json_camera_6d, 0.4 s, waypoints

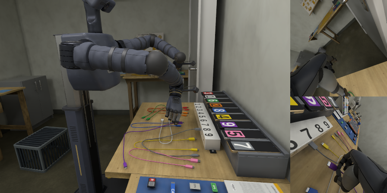R 144 137 899, -13 95 28, -8 27 -96, 0, tips 17 38 106, 19 51 108, 6 44 67, -10 41 60, -21 41 54. L 200 -87 1312, -14 96 25, 10 27 -96, 71, tips 15 12 123, 15 -104 124, 6 -43 74, -10 -40 67, -21 -39 60. Base. Camera 432, -5 -96 -28
{"right": {"position": [0.144, 0.137, 0.899], "rotation": [0.988, 0.150, -0.035, -0.076, 0.274, -0.959], "gripper": 0.000, "thumb": [0.017, 0.038, 0.106], "index": [0.019, 0.051, 0.108], "middle": [0.006, 0.044, 0.067], "ring": [-0.010, 0.041, 0.060], "little": [-0.021, 0.041, 0.054]}, "left": {"position": [0.200, -0.087, 1.312], "rotation": [0.986, 0.108, 0.129, 0.096, 0.266, -0.959], "gripper": 0.071, "thumb": [0.015, 0.012, 0.123], "index": [0.015, -0.104, 0.124], "middle": [0.006, -0.043, 0.074], "ring": [-0.010, -0.040, 0.067], "little": [-0.021, -0.039, 0.060]}, "base": [0.000, 0.000, 0.000]}

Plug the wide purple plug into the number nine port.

{"right": {"position": [0.162, 0.166, 0.808], "rotation": [0.981, 0.176, -0.085, -0.132, 0.276, -0.952], "gripper": 0.000, "thumb": [0.020, 0.055, 0.095], "index": [0.022, 0.035, 0.096], "middle": [0.007, 0.044, 0.066], "ring": [-0.010, 0.042, 0.059], "little": [-0.021, 0.041, 0.054]}, "left": {"position": [0.200, -0.087, 1.312], "rotation": [0.986, 0.108, 0.129, 0.096, 0.267, -0.959], "gripper": 0.072, "thumb": [0.015, 0.012, 0.123], "index": [0.016, -0.106, 0.124], "middle": [0.006, -0.043, 0.074], "ring": [-0.010, -0.039, 0.067], "little": [-0.021, -0.039, 0.059]}, "base": [0.000, 0.000, 0.000]}
